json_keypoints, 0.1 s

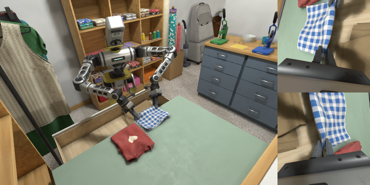R 613 -24 791, 47 47 -75, 75 24 62, 14. L 565 131 792, 66 -29 -69, -75 -24 -62, 15. Base. Camera 1349 -228 1523, -78 24 -57, 34 94 -7
{"right": {"points": [556.8, -80.7, 881.1, 600.3, -28.3, 780.8, 625.7, -20.2, 801.9]}, "left": {"points": [485.8, 165.7, 875.4, 552.3, 127.2, 781.5, 578.7, 135.5, 803.3]}, "base": [0.0, 0.0, 0.000]}

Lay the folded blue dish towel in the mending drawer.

{"right": {"points": [559.6, -79.5, 883.7, 605.0, -26.6, 784.9, 626.6, -19.8, 802.7]}, "left": {"points": [487.4, 166.7, 875.7, 555.5, 129.0, 783.2, 577.7, 136.0, 801.4]}}
